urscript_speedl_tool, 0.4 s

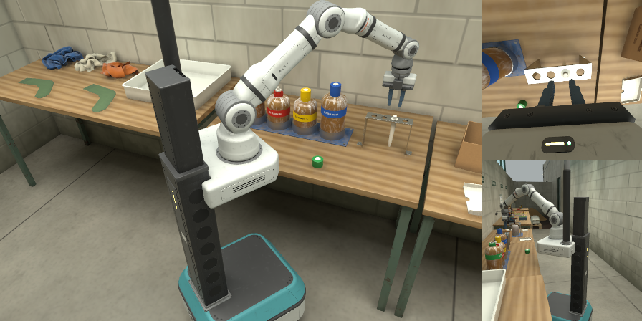R 554 744 1317, 0 100 0, 89 0 -45, 28. Base. Camera 966, -5 60 80, 100 8 0

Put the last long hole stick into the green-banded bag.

speedl(in_tool([-0.003, 0.019, 0.040, 0.00, 0.00, 0.00]), a=5)
rq_move(189)
set_base([0.000, 0.000, 0.000])
